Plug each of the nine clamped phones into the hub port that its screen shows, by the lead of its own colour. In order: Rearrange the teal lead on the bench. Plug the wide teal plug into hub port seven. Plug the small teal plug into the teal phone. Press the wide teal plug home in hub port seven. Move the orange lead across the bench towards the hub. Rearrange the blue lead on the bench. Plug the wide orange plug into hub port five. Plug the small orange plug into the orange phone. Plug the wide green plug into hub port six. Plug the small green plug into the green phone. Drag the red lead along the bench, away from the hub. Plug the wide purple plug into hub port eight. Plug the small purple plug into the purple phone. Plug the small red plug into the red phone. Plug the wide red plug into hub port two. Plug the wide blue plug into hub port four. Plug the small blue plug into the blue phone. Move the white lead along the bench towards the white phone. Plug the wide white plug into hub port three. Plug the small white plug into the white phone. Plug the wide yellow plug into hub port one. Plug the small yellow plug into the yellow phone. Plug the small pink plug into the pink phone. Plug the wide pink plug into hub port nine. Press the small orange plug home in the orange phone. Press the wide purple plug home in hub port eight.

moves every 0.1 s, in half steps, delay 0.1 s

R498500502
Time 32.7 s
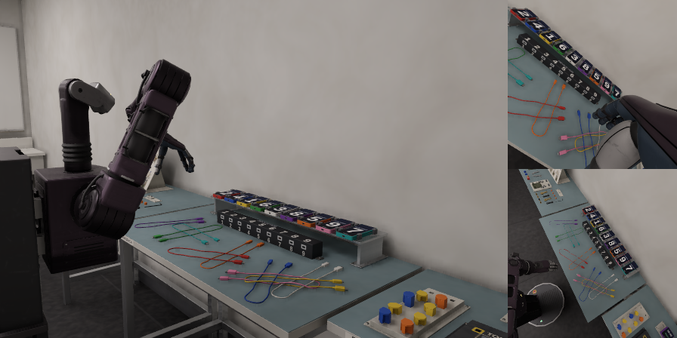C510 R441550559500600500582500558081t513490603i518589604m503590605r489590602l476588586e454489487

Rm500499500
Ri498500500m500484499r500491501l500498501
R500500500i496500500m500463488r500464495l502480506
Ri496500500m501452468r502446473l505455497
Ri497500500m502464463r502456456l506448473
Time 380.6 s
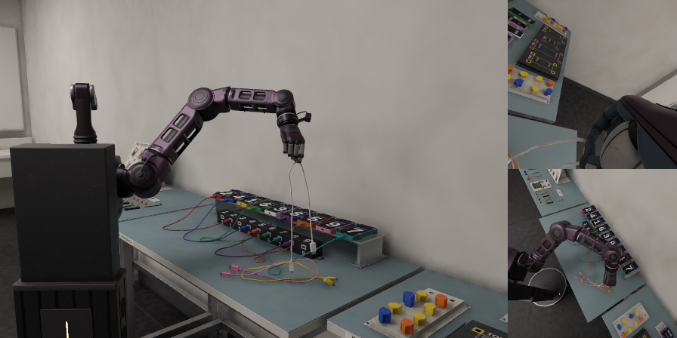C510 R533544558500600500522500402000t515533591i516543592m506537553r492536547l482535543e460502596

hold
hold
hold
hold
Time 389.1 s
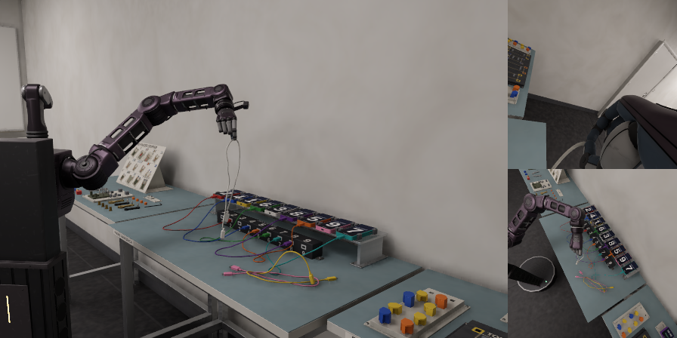C510 R479530587516596476507474404000t515533591i516543592m506537553r492536547l482535543e401509637

B535553484
B532550485
B529545487
B525539488
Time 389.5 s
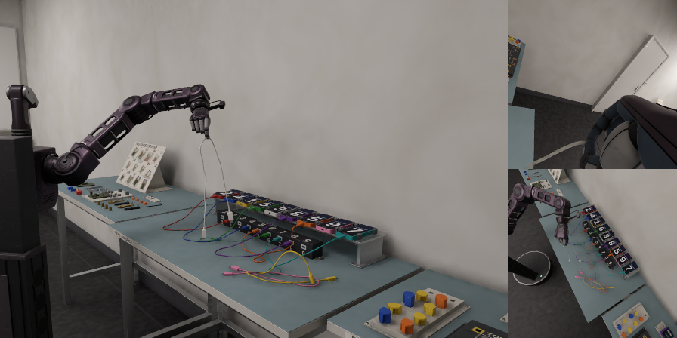C510 R458530596515596475503474403000t515533591i516543592m506537553r492536547l482535543e384509649

B521533490
B517527492
B513519494
B508512496
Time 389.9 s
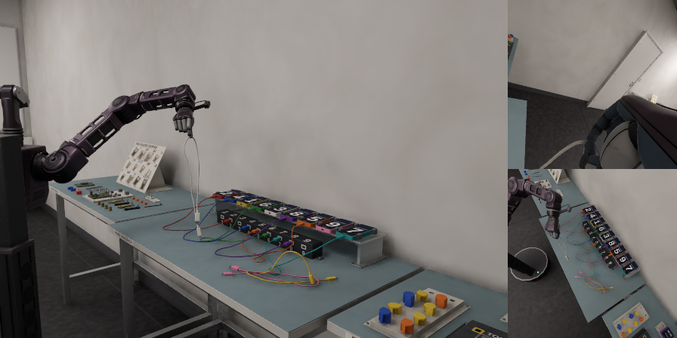C510 R446530602515596474500474403000t515533591i516543592m506537553r492536547l482535543e374509656

hold
hold
hold
hold
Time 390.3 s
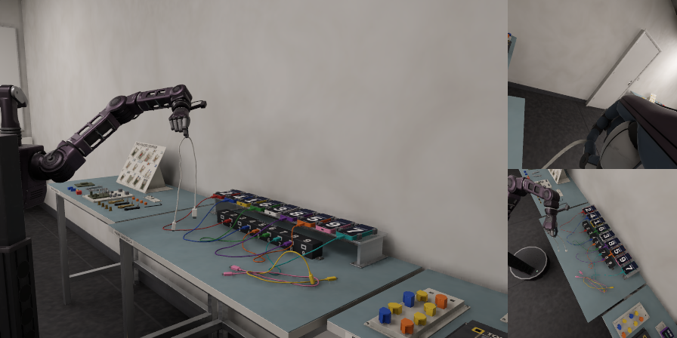C510 R444531602514596474500474403000t515533591i516543592m506537553r492536547l482535543e373509657

hold
hold
hold
hold
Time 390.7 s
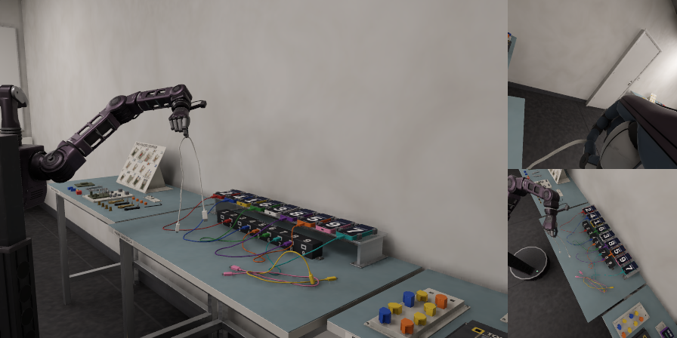C510 R444530603515596474500474403000t515533591i516543592m506537553r492536547l482535543e373509657

hold
hold
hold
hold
